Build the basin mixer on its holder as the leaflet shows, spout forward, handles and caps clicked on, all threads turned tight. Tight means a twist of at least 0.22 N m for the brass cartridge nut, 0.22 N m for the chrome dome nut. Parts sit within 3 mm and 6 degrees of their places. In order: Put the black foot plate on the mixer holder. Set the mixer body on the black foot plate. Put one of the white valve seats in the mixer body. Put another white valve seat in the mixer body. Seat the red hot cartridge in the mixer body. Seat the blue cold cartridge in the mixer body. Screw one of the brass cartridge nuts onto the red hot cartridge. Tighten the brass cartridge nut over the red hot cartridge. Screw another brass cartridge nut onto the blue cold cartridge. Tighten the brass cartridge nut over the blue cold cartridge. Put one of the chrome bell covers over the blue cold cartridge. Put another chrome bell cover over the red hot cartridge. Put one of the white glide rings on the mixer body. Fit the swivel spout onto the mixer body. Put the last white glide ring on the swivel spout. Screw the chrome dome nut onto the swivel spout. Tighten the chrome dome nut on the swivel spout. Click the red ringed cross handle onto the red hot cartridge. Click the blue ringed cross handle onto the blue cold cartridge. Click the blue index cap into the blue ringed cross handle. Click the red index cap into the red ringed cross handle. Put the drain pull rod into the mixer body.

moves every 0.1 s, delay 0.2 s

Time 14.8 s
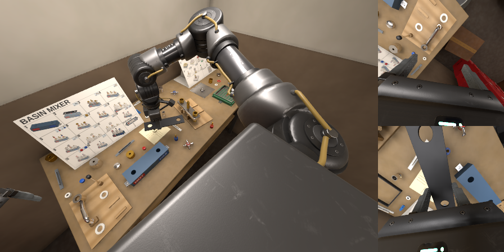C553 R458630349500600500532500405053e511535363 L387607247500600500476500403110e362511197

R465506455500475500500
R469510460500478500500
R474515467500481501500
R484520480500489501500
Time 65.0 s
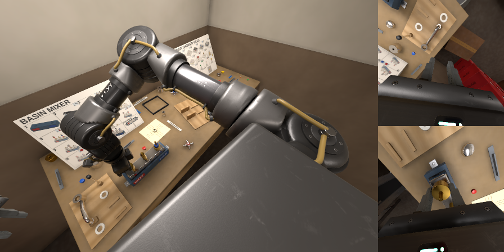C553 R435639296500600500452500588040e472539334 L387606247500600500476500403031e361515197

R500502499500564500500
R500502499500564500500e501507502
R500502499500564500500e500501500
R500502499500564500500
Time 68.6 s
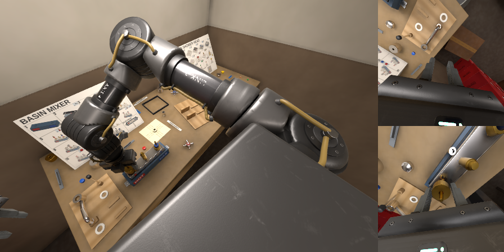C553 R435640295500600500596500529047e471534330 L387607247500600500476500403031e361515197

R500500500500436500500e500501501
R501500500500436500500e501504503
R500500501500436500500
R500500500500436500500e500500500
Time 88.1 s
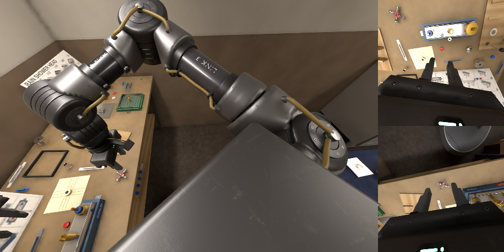C553 R435618296500600500512500401050e477526335 L387606247500600500476500403031e361515197

B540500500
B550500500
B557500500
B561500500
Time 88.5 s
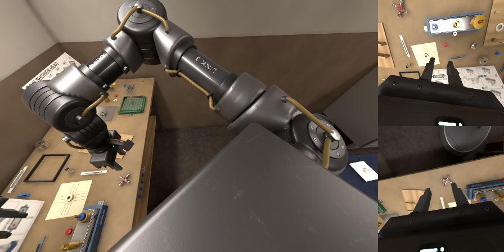C552 R435617296500600500512500401050e476526336 L386606248499600501476500403031e360515198

B561500500
B559500500
B553500500
B544500500
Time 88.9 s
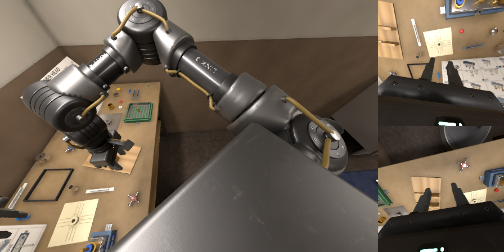C553 R435618295500600500512500401050e477526335 L387607247500600500476500403031e361515197

B533500500
B519500500
B507500501
B500500507
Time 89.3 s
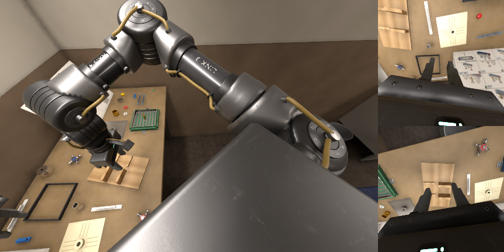C553 R436618295500600500512500401050e478526334 L387607247500600500476500403031e362515196

B499500516
B500500527
L498501500 B500500537
R498501500 B500500545
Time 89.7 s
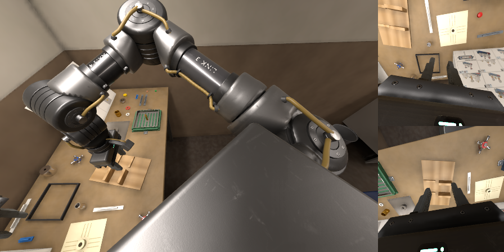C553 R435618296500600500512500401050e476526335 L386606247499600500476500403031e360515197

L500500498 B500500553
R501499498 B500500560
L501499498 B500500566
B500500571
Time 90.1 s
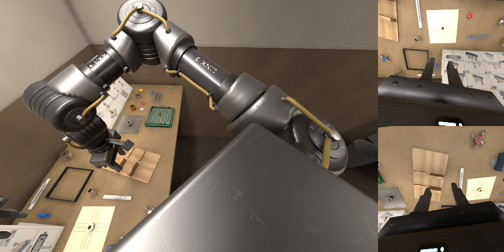C553 R435618295500600500512500401050e477526334 L387607247500600500476500403031e361515196

R499500500 B500500576
B500500579
L500500499500499500500 B500500580
B500500580
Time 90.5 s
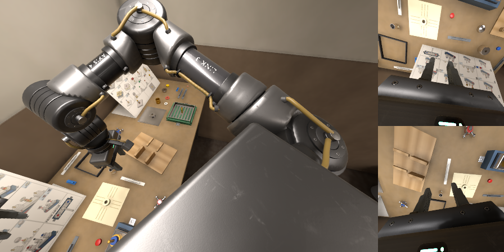C553 R435618295500600500512500401050e476526334 L387607247500600500476500403031e361515196

B500500578
B500500576
B500500572
B500500567
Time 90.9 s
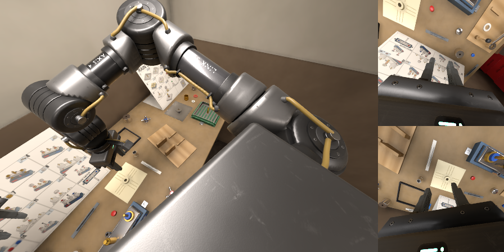C553 R435618295500600500512500401050e476526335 L386607247500600500476500403031e361515196

B500500560
B500500554
B500500546
R501500501 L501499501 B500500536
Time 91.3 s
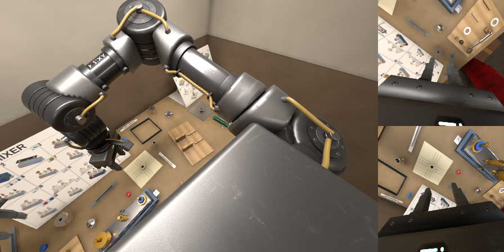C553 R435618295500600500512500401050e476526335 L387607247500600500476500403031e361515196

B500500527
L501500502500501500500 B500500517
R502500501 L501500502 B500500508
hold
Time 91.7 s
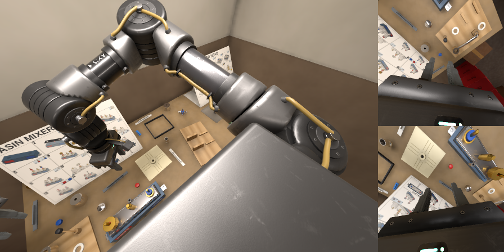C553 R435618295500600500512500401050e476526335 L387607247500600500476500403031e361515197

hold
hold
hold
R503494502 L497495501500498499500
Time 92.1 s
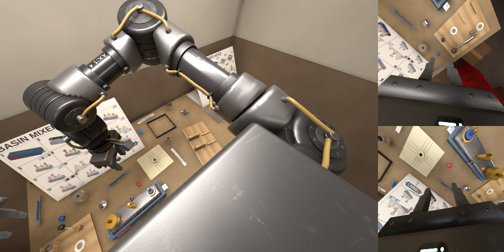C553 R435618295500600500512500401050e476526335 L387607247500600500476500403031e361515196

R509488507 L493492504500495498523
R522487517 L482497512499487496500
R535490526 L470506519499479494500
R542492532 L460512525499473492500
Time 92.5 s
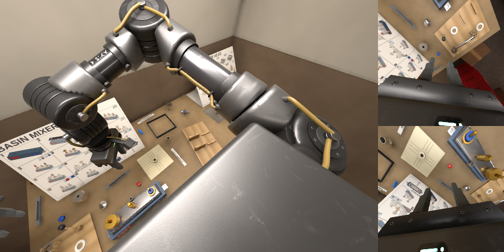C553 R437616297500600500512500401050e478525336 L385605248501600500479500402031e361515196

R544493535e544484529 L456514528500471491500
R545492534e547478524 L455515529502470491500
R546491533e550482523 L455515529503469492500
R545492532e552490523 L455514529504469492500
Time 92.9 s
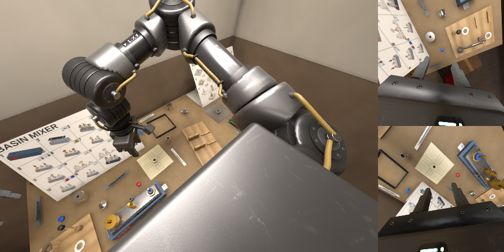C553 R452612308499600500512500401050e493521348 L371609257512599501512499401054e359521197

R545492534 L454514531505469492500
R545493535 L453514532505469493500
R545492534 L453515532506469493500
R545492533 L453515531507469494500
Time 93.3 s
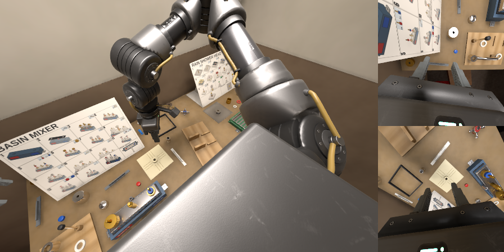C553 R470608322499600500512500401050e514515358 L352614269521597513552500415054e357529203

R545492533e560500509 L454518529508470495500
R543493532e557495502 L458526527508473496500
R539495529e551493497 L465536523506477497500
R527501521e534499498 L475546517505484499500
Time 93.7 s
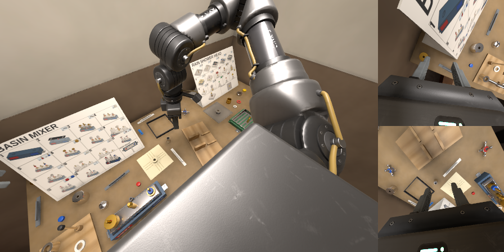C553 R488605336499600500512500401050e539516364 L333621281521593530583499444054e356539210

R515507512 L484550511503490500500
R506507505 L492542505502495500500
L497530503
L500515501
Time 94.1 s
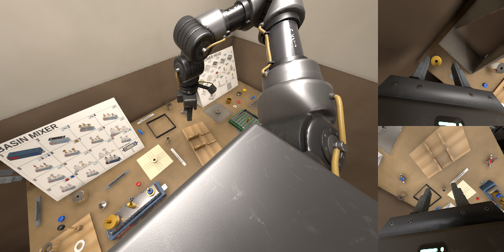C553 R500606345499600500512500401050e554515363 L322637287516590540594499465054e357554218

hold
L501500500
hold
hold
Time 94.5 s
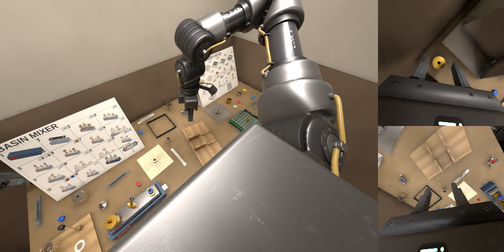C553 R500606345500600500512500401050e555516364 L322645288515590541594499467054e358560220

hold
L500507501
L499516501
L500527501
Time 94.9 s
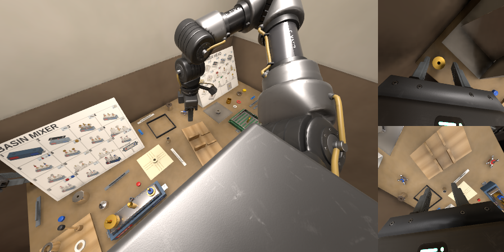C553 R500606345500600500512500401050e555516364 L322646288515590541594500467054e358560220

L499532500
L500527500
L500518500500500501500
L500508500
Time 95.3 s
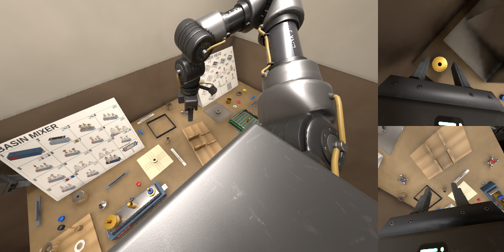C553 R500606345500600500512500401050e555516364 L322655288515590541594499467054e360567224

hold
hold
hold
L500500500500500500479
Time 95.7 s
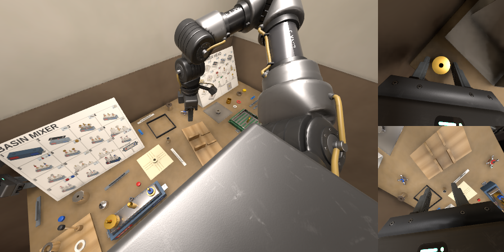C553 R500606345500600500512500401050e555516364 L321660288514590541594500467054e361570225

hold
hold
hold
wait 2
R499498501500501500500 L500494500500500500490
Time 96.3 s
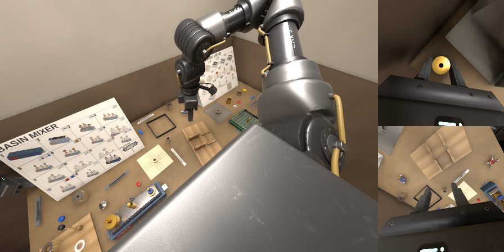C553 R500606345500600500512500401050e555516364 L321660288514590541594500467040e361570225

R497494504500502500500 L500484500
R493497514500506501511 L500468500
R486509527500511502500 L500452500
R480520539500516502500 L500442500
R476526545500519503500e486519508 L501439500
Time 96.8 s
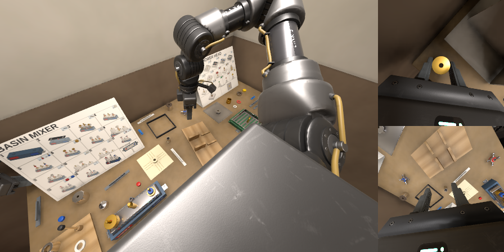C553 R499605348499600500508500400051e555515364 L322654289514590541594500467040e360566223

R475527548501520503500e483518507 L501440500
R474527548501520503500e480520507 L500439500
R474527548502520503500e477520506 L500439500
R474528548502520503500 L501438500
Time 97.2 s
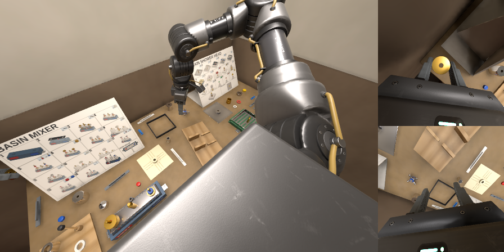C553 R490614364496600500483499401061e549523366 L321630288514590541594501467040e357550216

R475527549502520503500 L504439500500498499500
R474527549502520503500 L508440500500494499500
R474527548502521503500 L519450499499486499500
R473527548503521503500 L534462498499475500500
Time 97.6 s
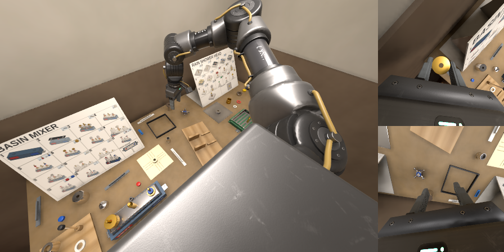C553 R479625384493600503457500410061e539532369 L322605288514590542595500468040e358535214

R475526546503519503500e460526495 L546479497500467500500
R477525543503518503500 L551494496501462500500
R482524533503514502500 L554507496501460500500
R490525519 L557512496500459500500
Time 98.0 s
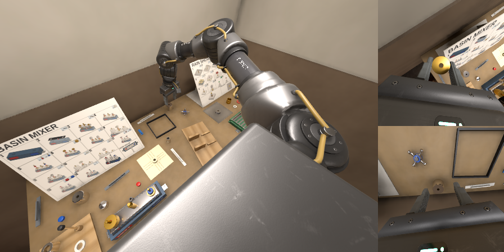C553 R469636403491599507433499425061e524543368 L334589288500590543600500499040e357528201

R496520508501503500500 L557513496500460499500e507485528
L556511496500461499500e517467544
R500502500 L556511494500461499500e529452557
L555512493500460500500e543446568
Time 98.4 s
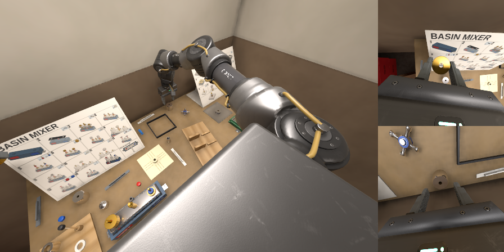C553 R465645412491599510424500435061e513553365 L356593286477590538585500552040e357527202

L555512492499460499500e557446574
L556512492499459499500e569454575
L557512491499458499500e571468569
L559513491500458500500e568483561
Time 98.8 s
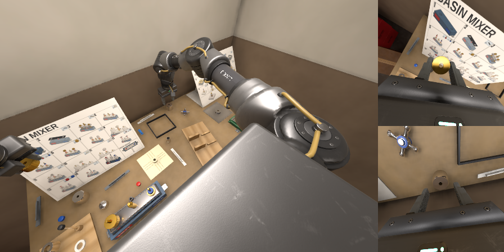C553 R464646412491599511424500435061e512553365 L378598284461590521546500589040e373507228

L560512491500458499500e558498551
L561513491500458499500e550506543
L562513492500458499500e547507536
L562513493500458499500e539511530
